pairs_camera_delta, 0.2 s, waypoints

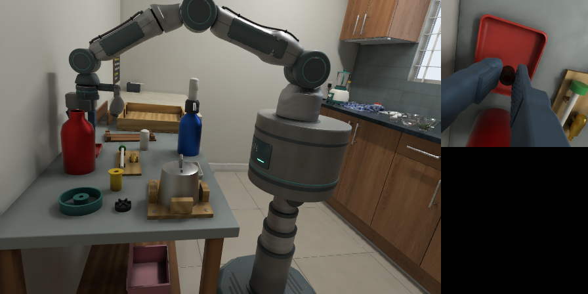R -442 -30 889, -11 94 31, 97 3 25, 17. Base. Camera 1171, 12 -94 -31

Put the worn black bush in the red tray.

position x=-1 y=+2 z=+1 rotation rx=+0.1 ry=+0.0 rz=+0.0 grip=-6 | base forward=+0 left=+0 turn_left=+0.0
